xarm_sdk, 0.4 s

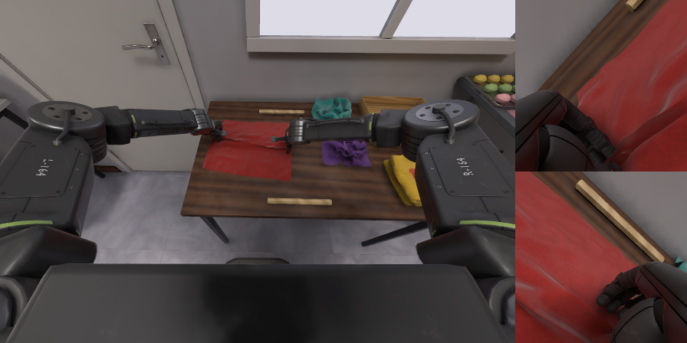R 604 -126 772, 1 0 -100, 100 -9 1, 59, tips 12 3 104, 17 74 105, 3 75 105, -11 75 103, -23 75 92. L 645 169 772, 1 0 -100, -99 13 -1, 3, tips 13 -28 104, 17 -43 105, 3 -44 105, -11 -38 102, -23 -39 92. Base. Head 0 58. Camera 122 0 1333, 53 0 -85, 0 -100 0
right.set_servo_cartesian([604.5, -126.4, 772.1, 179.4, -0.1, 84.7])
right.set_gripper_position(621)
right.move_thumb(12.4, 2.9, 104.2)
right.move_index(17.5, 73.8, 105.0)
right.move_middle(3.2, 74.9, 105.0)
right.move_ring(-10.6, 74.9, 102.5)
right.move_little(-22.8, 74.7, 91.8)
left.set_servo_cartesian([644.6, 168.5, 772.4, -179.5, 0.3, -97.7])
left.set_gripper_position(33)
left.move_thumb(13.0, -27.9, 104.2)
left.move_index(17.2, -43.3, 105.1)
left.move_middle(3.2, -44.0, 104.7)
left.move_ring(-11.0, -38.5, 102.0)
left.move_little(-23.4, -39.5, 92.0)
base.move(0.0, 0.0, 0.0)
head.move(0.1, 57.9)

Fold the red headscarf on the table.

right.set_servo_cartesian([604.1, -126.4, 768.8, 179.5, -0.1, 84.8])
right.set_gripper_position(240)
right.move_thumb(12.9, 21.1, 104.3)
right.move_index(17.4, 53.1, 105.1)
right.move_middle(3.3, 54.6, 105.0)
right.move_ring(-10.6, 55.2, 102.6)
right.move_little(-23.6, 58.1, 91.4)
left.set_servo_cartesian([645.2, 168.5, 771.3, -179.5, 0.3, -97.7])
left.set_gripper_position(37)
left.move_thumb(13.2, -27.7, 103.6)
left.move_index(17.2, -43.1, 104.9)
left.move_middle(3.1, -44.7, 105.0)
left.move_ring(-10.9, -39.1, 101.9)
head.move(0.2, 57.8)
